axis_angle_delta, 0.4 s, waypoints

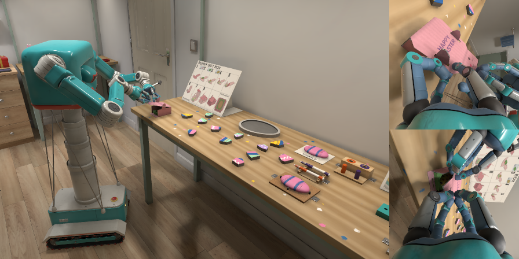R 434 14 109, 70 42 -58, 71 -39 58, 6, tips 0 -10 123, 9 0 123, 0 9 123, -9 0 123. L 467 67 80, 32 -79 -52, 44 -36 82, 1, tips 0 3 125, 19 0 91, 0 -12 120, -19 0 90. Base. Camera 514 -1501 615, 12 90 -42, 99 -13 1

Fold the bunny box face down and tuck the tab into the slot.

right position: -0.2 -0.1 -2.0; rotation: -0.01 0.02 -1.00 0.7; gripper: 0.5; thumb: 0.0 0.0 0.0; index: -0.1 0.0 0.0; middle: 0.0 0.0 -0.1; ring: 0.0 0.0 0.0
left position: 0.0 0.0 -0.3; rotation: 0.82 0.50 -0.28 0.2; gripper: 0.0; thumb: 0.0 -0.4 -0.2; index: 0.0 0.0 0.0; middle: 0.0 1.2 -0.7; ring: 0.0 0.0 0.1
base: 0.0 0.0 0.0
